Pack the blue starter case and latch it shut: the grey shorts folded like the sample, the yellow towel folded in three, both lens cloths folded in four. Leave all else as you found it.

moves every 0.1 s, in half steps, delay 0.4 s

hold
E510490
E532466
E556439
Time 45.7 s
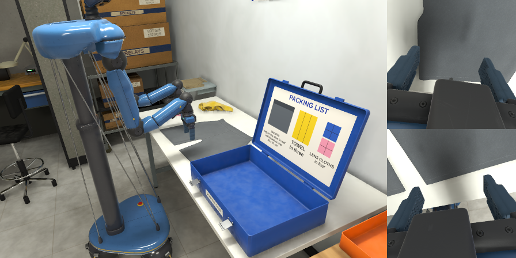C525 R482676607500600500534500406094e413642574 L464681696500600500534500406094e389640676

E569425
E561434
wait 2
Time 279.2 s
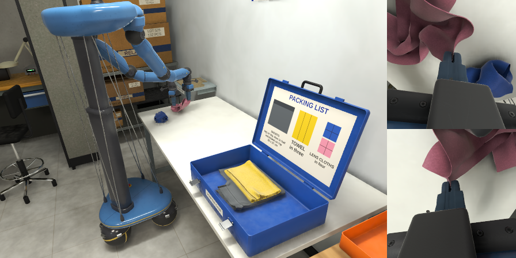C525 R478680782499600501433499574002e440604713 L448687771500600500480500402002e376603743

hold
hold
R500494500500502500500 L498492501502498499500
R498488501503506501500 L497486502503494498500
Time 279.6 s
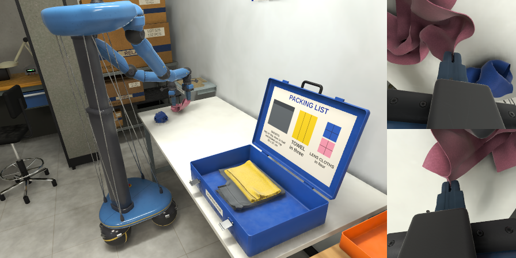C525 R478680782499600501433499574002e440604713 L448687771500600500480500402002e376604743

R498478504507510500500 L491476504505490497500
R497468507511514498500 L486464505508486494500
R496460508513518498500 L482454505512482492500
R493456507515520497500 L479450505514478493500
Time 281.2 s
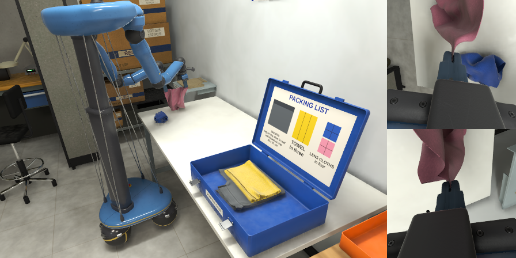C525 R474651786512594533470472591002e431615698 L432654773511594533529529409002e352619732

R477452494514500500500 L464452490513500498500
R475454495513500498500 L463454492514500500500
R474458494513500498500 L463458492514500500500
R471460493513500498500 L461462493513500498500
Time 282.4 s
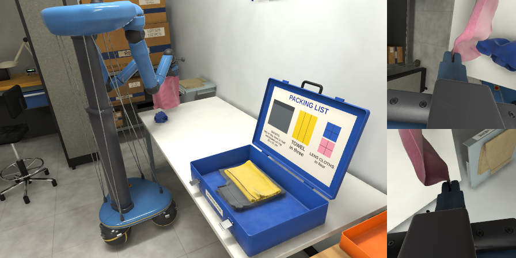C525 R458626782515580558470448580002e422620686 L409628768515580558530552420002e334623725

R444488492506500501500 L443488495
R442488493504500499500 L443488495504500499500
R446492496504500499500 L449492496504500499500
R453496496506500501500 L456496496506500501500
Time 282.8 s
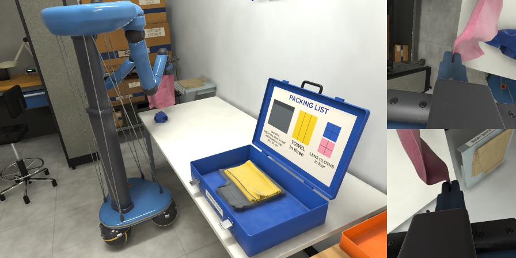C525 R446622780515578561470445578002e418622682 L396624767515577562530556423002e321624723

R467498498 L467498498
R482500498 L482498498502500499500
R492500498 L493498500
hold
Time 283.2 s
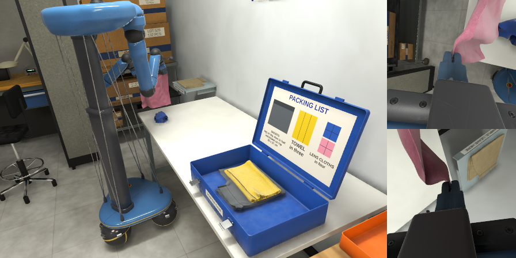C525 R434620779516575564470442576002e415623678 L384623766516575564530558424002e310623722

R500498500502500499500
hold
L500500500
R500500500
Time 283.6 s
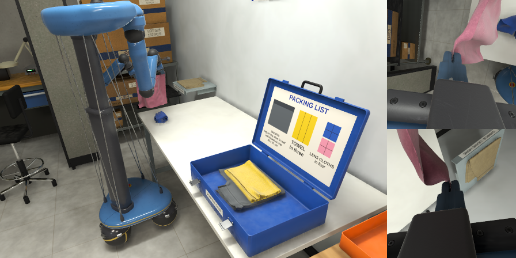C525 R432620778515575564470441575002e414623677 L382622766516575565530559425002e306622721

hold
hold
hold
hold
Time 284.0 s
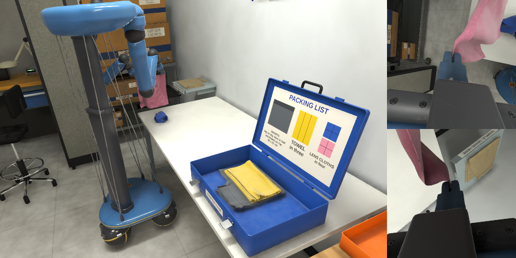C525 R432620778516574565470441575002e414623676 L382622766516575565530559425002e306623721

hold
hold
hold
hold
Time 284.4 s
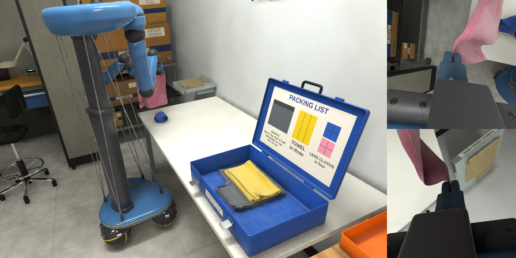C525 R432620779516574565470441575002e414623676 L382622766516575565530559425002e306623721

hold
hold
hold
hold
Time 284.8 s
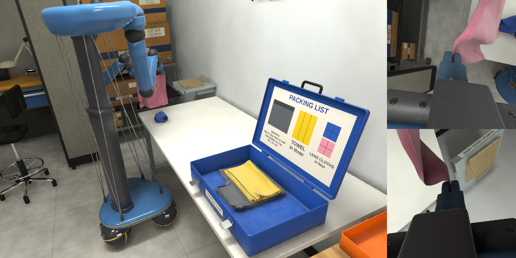C525 R432620779516574565470441575002e414623676 L382622766516575565530559425002e306623721

hold
hold
hold
hold
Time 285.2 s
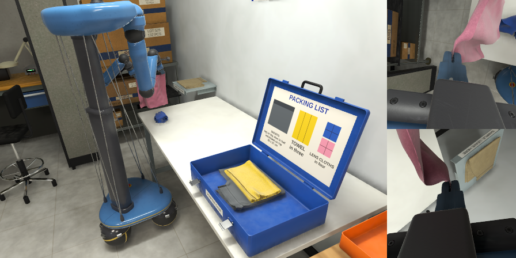C525 R432620779516574565470441575002e414623676 L382622766516575565530559425002e306623721

hold
hold
hold
hold
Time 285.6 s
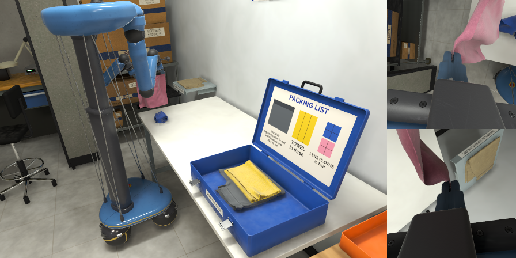C525 R432620779516574565470441575002e414623676 L382622766516575565530559425002e306623721

hold
hold
hold
hold
hold
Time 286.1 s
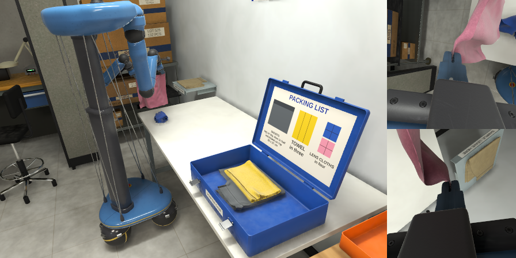C525 R432620779516574565470441575002e414623676 L382622766516575565530559425002e306623721

B500499500
B499497498
B497492493
B496487488
L504498495501500502500 B494481484
B493476480
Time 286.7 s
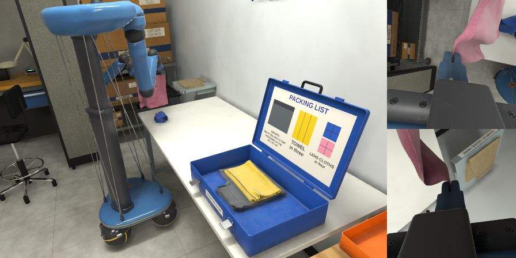C525 R432620778516574565470441575002e414623676 L382622766516575565530559425002e306623721

B491471476
B489468472
B488464468
B487460465
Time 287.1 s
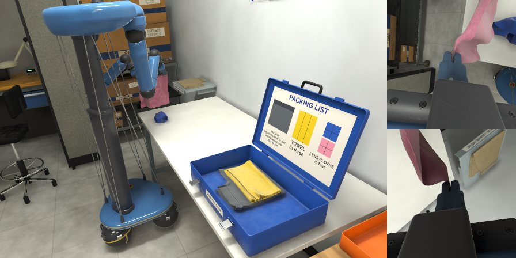C525 R438620772518575564472441576002e418623670 L388623761518575564527559424002e311623718

B486457462
B484455460
B484453459
B484451458
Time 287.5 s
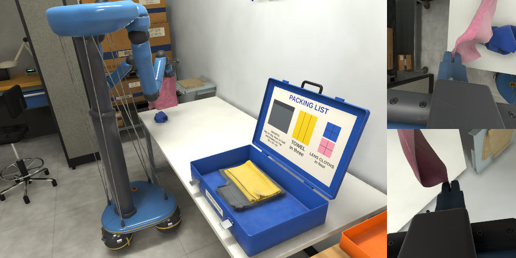C525 R456620752523575562479441578002e426623653 L405622746523575562521559422002e324623710

B483450457
B483450456
B483451457
B484452458
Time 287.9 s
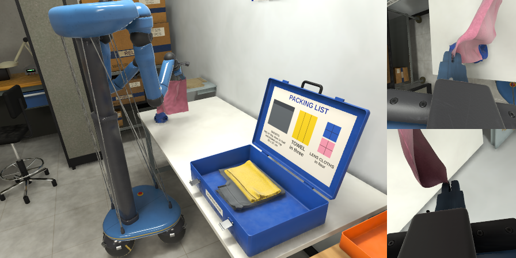C525 R479620719532574559490441580002e437623621 L428622719531575559510559420002e346623693

B484454460
B485456461
B486459464
B488462467
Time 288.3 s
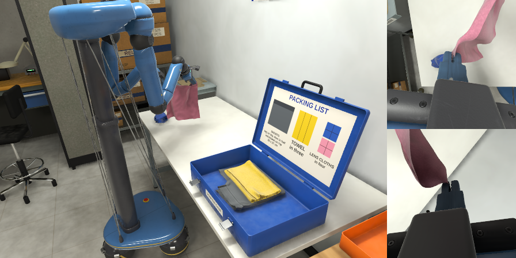C525 R498620683539574554501441581002e443623591 L447622690539575554499559419002e362623675

B489465470
B490470474
B492475477
B494479482
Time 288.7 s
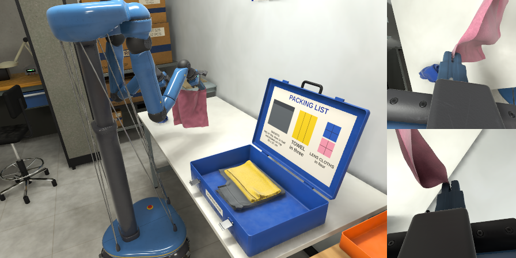C525 R509620650545574549510441580002e444623567 L460622663545574549489559420002e373623659

B495484487
B497490491
B499495495
hold
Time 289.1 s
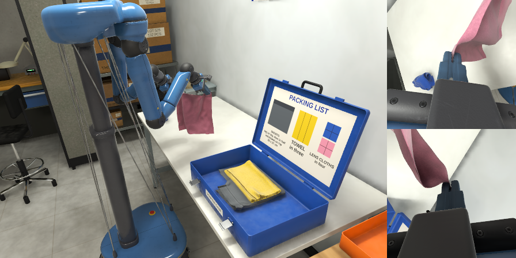C525 R515620629549574546516441579002e444623554 L466622646548574546484559421002e378623650

hold
hold
hold
hold
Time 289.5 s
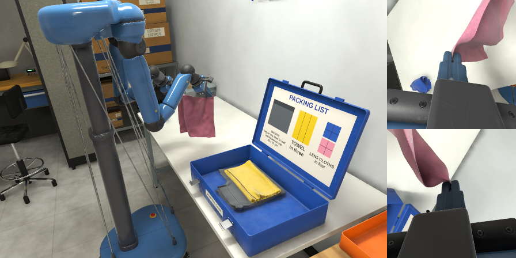C525 R516620620550574544518441579002e443623547 L468622638550574544481559422002e381623645

hold
hold
hold
hold
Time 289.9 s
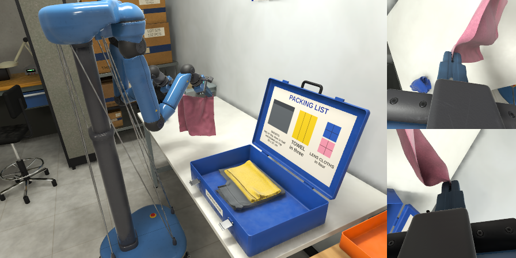C525 R516620621550574544518441579002e443623547 L468622639550575544481559421002e381623646

hold
hold
hold
hold
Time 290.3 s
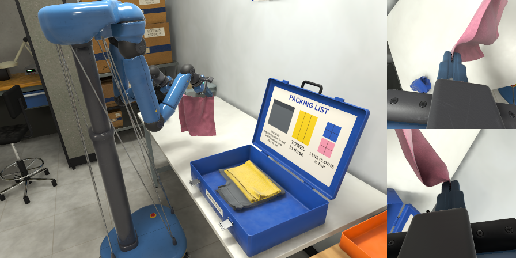C525 R516620621550574544518441579002e443623547 L468622639550575544481559421002e381623646

hold
hold
hold
hold
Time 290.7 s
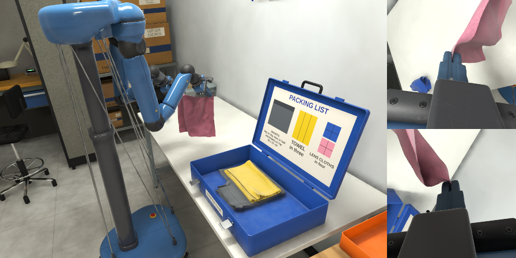C525 R516620621550574544518441579002e443623547 L468622639550575544481559421002e381623646

hold
hold
hold
hold
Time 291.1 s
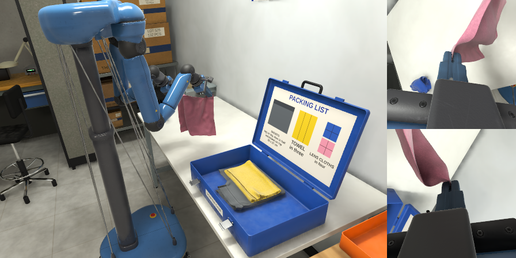C525 R516620621550574544518441579002e443623547 L468622639550575544481559421002e381623646

hold
hold
hold
hold
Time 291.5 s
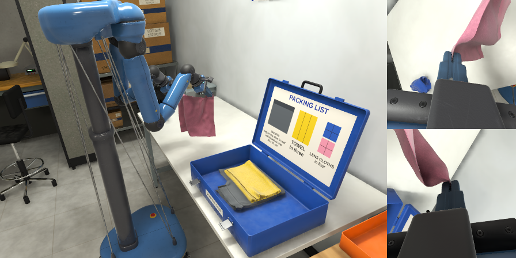C525 R516620621550574544518441579002e443623547 L468622639550575544481559421002e381623646

hold
hold
hold
hold
